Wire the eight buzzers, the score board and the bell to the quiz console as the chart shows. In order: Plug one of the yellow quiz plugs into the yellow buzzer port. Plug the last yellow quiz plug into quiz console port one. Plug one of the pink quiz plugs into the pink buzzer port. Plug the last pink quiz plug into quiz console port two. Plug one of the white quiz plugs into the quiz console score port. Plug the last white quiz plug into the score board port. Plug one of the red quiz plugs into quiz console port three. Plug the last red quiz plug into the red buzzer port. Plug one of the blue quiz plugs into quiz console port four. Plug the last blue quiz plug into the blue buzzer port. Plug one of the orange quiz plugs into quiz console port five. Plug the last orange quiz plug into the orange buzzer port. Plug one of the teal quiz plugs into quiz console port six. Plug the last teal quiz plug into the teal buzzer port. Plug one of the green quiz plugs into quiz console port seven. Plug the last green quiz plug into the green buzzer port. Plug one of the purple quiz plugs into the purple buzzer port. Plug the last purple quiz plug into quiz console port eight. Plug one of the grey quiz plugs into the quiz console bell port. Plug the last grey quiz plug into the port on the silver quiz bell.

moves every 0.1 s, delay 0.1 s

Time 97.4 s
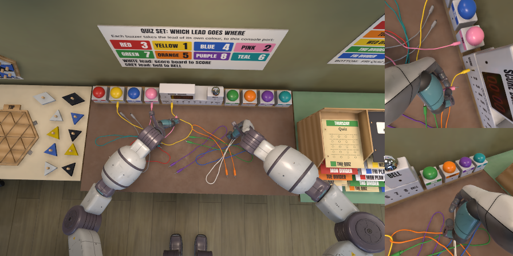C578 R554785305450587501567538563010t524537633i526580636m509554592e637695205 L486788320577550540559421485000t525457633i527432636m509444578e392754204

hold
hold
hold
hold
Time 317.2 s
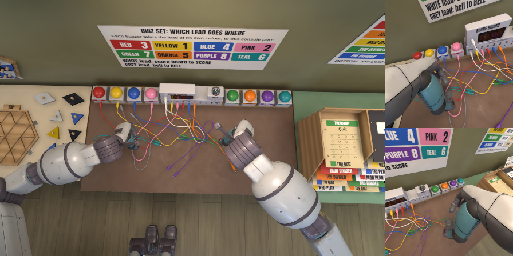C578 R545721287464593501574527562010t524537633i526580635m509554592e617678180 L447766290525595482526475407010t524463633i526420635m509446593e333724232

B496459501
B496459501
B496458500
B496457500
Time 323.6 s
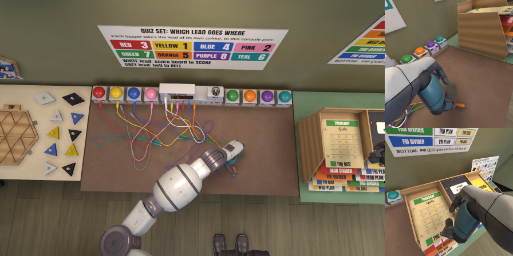C578 R678721271464593501573527563010t524537633i526580635m509554592e750678165 L558782271525593472438493422010t524463633i526420635m509446593e442723190

L488514499499518494500e503507501
L486516499499518495500e505508503
L483519499499517495500e507510502
L483518499499513496500
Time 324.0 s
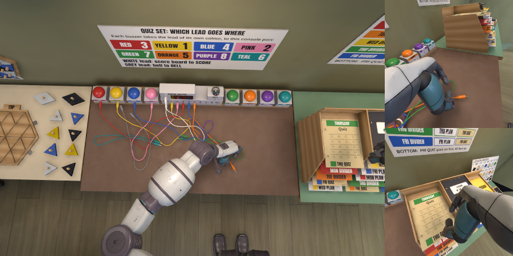C578 R678721271464593501573527563010t524537633i526580635m509554592e750678165 L552788270524591466420498440010t524463633i526420635m509446593e443726190

L484516499499508498500
L490511498
hold
hold
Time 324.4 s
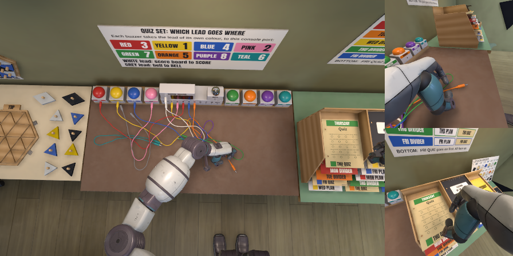C578 R678721271464593501573527563010t524537633i526580635m509554592e750678165 L547793269523590463414500448010t524463633i526420635m509446593e444728190

hold
hold
L507505496500501500500
L514510491
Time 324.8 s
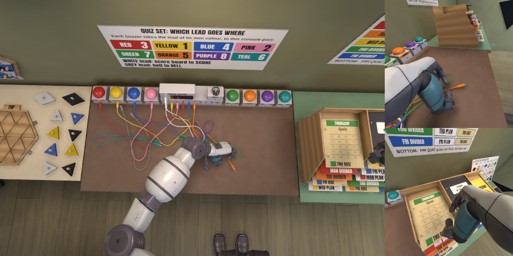C578 R678721271464593501573527563010t524537633i526580635m509554592e750678165 L548794269523590463414500448010t524463633i526420635m509446593e444729190

L521515487500502500500
L522516486500502500500
L521518487500502500500
L517518489
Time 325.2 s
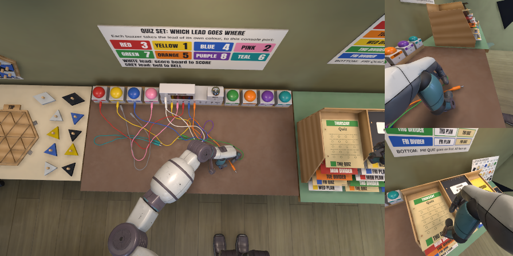C578 R678721271464593501573527563010t524537633i526580635m509554592e750678165 L555799264522590462413500451010t524463633i526420635m509446593e447733190

L511516493500501500500
L505515496e503504502
L501513500
L500512500
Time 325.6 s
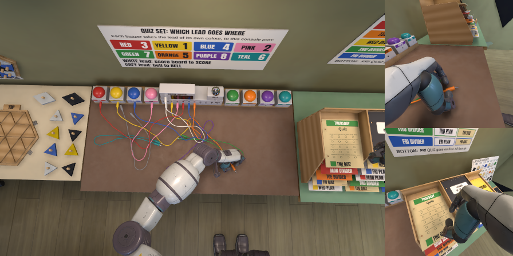C578 R678721271464593501573527563010t524537633i526580635m509554592e750678165 L559806262521590461412500452010t524463633i526420635m509446593e449735191

L499508500
hold
Li500502499
Lt499498499i500504498m500500497
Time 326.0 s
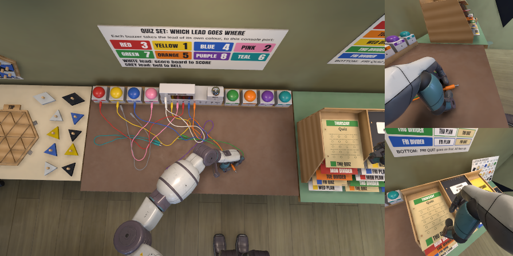C578 R678721271464593501573527563010t524537633i526580635m509554592e750678165 L559807262521590462413500451009t525463633i526420635m509446593e449736191

Lt500495499i501506498m500501496
Lt500493498i501507498m500500496
Li501506498m500500496
Lt500495499i501505499m500500496
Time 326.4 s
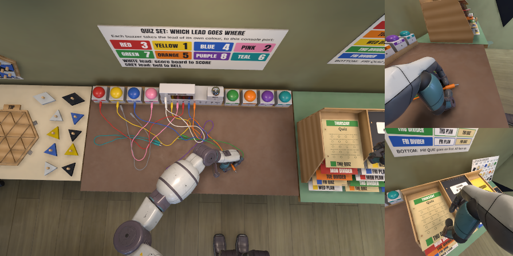C578 R678721271464593501573527563010t524537633i526580635m509554592e750678165 L559808262521590462413500451001t526458631i527427633m509446588e449736191

L501501500t499496499i500504499m500500496
Lt499495500i500504500m500500496
Li501505499m500500496
Lt500494499m500500496
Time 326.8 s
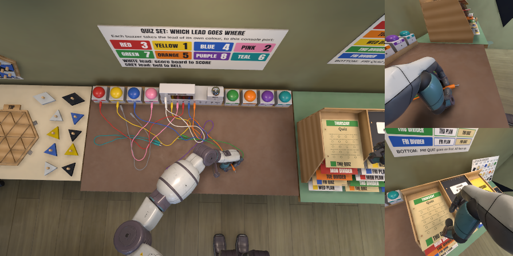C578 R678721271464593501573527563010t524537633i526580635m509554592e750678165 L559808262521590462413500451000t525456631i527430633m509446583e449736191

Lt500493498i501506498m500499497
hold
Li501507498m500498499
L500500499t500493498i501507497m500499499
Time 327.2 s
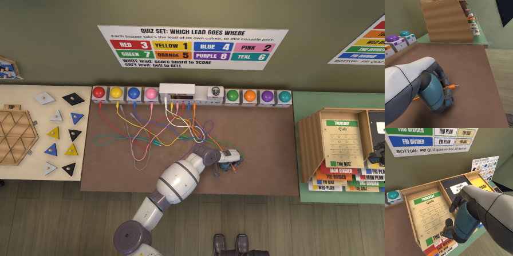C578 R678721271464593501573527563010t524537633i526580635m509554592e750678165 L559808262521590462413500451000t525455631i527430634m509445579e449736191

L500498499
L500494500
L500490500t500495498i501504498
L500485501t500498499i500502499
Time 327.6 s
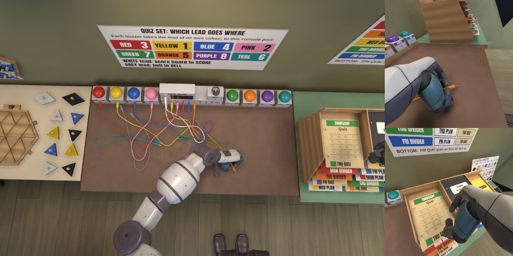C578 R678721271464593501573527563010t524537633i526580635m509554592e750678165 L559806262521590462413500452000t525455632i527430634m509444579e449735191

L499481502
L497475506
L494472510t501497499i501503499
L493473513
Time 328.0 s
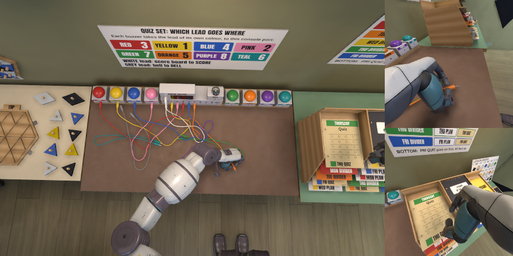C578 R678721271464593501573527563010t524537633i526580635m509554592e750678165 L558798263521590462413500452000t525456632i527430635m509444579e447732192

L494479511e499489506
L497486507
L499493504
hold
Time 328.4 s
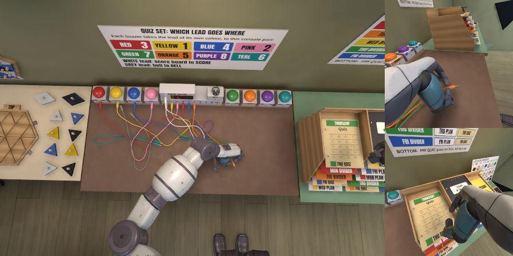C578 R678721271464593501573527563010t524537633i526580635m509554592e750678165 L556790267521590462413500452000t525455632i528430635m509444579e447729193

hold
hold
R492492500499500501500 L499499503499496501500
R483482500497499501500 L498498506499492502500
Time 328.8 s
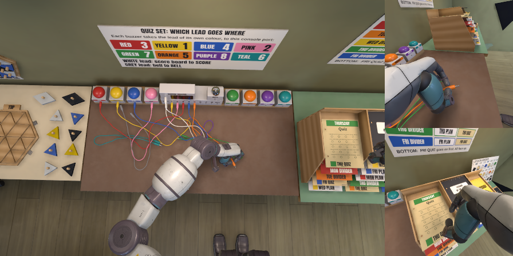C578 R676719271463593500573529562010t524537633i526580635m509554592e750678165 L556790268522590461414499449000t525455632i528430635m509444579e447729194

R472470501496498502500 L496496510498487504500
R465464502495498502500 L494496512497483505500
R461460502494498503500 L494495514496481505500t500496499i500504498
R459460502493498503500e480478535 L494495514496481504500t501495499i501505498
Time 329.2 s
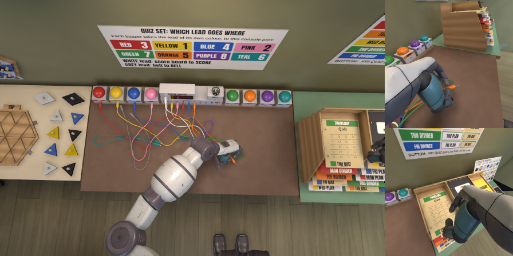C578 R664706271461592494570534562010t524537633i526580635m509554592e745673177 L554788272524589462426492433000t525455633i528430635m509444579e445725193

R455467502492497504500 L495495514496481504500t501494498i501506497
R451477502492497504500 L494495514496480504500t501493497i501507496
R450499501492496504500 L494496514496480504500i501508496e497489502
R451519501492496504500 L494495515496480504500t501492496
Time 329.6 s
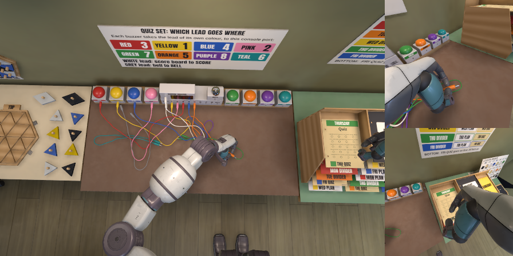C578 R642698270456588481565545561010t524537633i526580635m509554592e735667191 L552786279530588464451482415000t525455633i527430635m509444579e444722193

R457536501493497503500 L495494515495481503500
R464544501494498503500 L496496513494481503500t501491496i501509495
R470549501496498503500e487516517 L495495514495481503500
R473552501496498503500 L495495514495480502500
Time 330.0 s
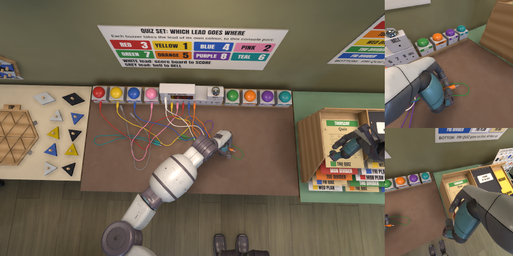C578 R628716271454584472561553559010t524537633i526580635m509554592e728673201 L550784285537587466476473407000t525455633i527430635m509444579e444720195

R475552500497499502500 L494495513495480501500
R476555500497499502500 L494497513494481501500
R477554500497499502500e491523511 L494496513494481501500
R478555500497498502500e490522511 L494497513494481501500
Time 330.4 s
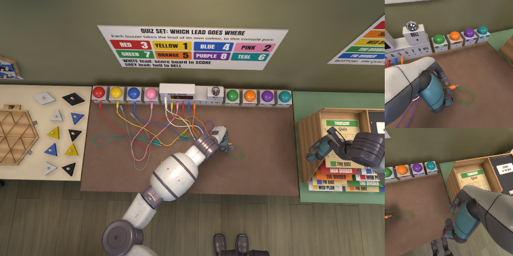C578 R618738270453582467559557557010t524537633i526580635m509554592e723682207 L548782290545584470502465406000t525455633i527430635m509444579e445719196

R479554500497498502500e487524512 L495498513494481500500
R479553501497499502500e487525511 L495497513494481499500
R479552501498499502500e485525511 L494498512494481499500
R480550500498499502500e485525510 L493499512494480499500
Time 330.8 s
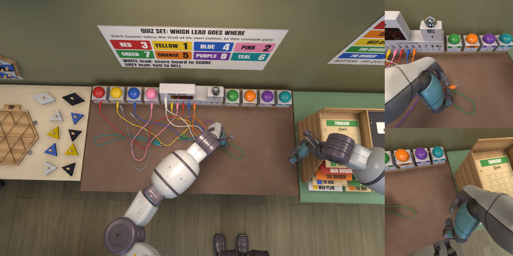C578 R609759270452579462556561556010t524537633i526580635m509554592e717692212 L546781295554581476526456414000t525455633i527430635m509444579e446719198

R484539500e488520508 L493498512494480499500
R488528500499500501500e491514506 L494498511494481498500
R495514500 L495499511495481497500
L494498512495481497500e503498503
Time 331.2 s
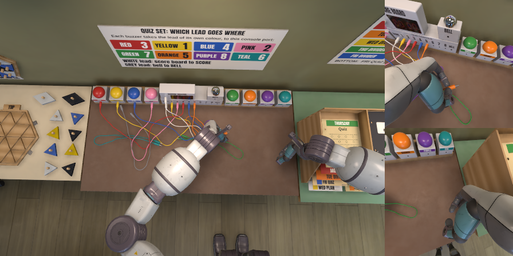C578 R605769270451577460555563555010t524537633i526580635m509554592e713698214 L544780301562577485546448428000t525455633i527430635m509444579e447720200

L494500511495481497500
L494499511496481497500
L494502510496481496500
L494501510496481496500
